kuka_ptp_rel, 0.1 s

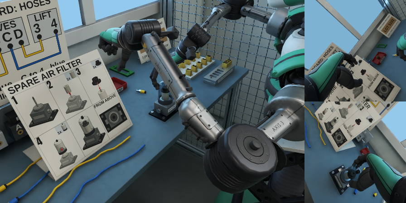R joints 109 24 -96 112 62 -75 78, 472 54 120, 1 0 -100, 97 26 1, 45, tips 12 16 124, 25 75 125, 7 77 126, -10 43 56, -22 42 51. L joints 93 73 -60 110 91 -53 -3, 559 234 291, 41 -13 -90, -70 59 -40, 50, tips 15 -14 125, 23 -79 126, 6 -79 125, -10 -40 66, -21 -39 59. Torso joints 231. Base. Camera 159 839 627, 35 -75 -56, -91 -42 -1

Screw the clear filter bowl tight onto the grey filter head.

R: PTP_REL {A1 0.32, A2 -1.37, A3 -0.23, A4 -0.62, A5 0.00, A6 -2.51, A7 4.15}
R: GRIP(30.3)
L: GRIP(50.1)
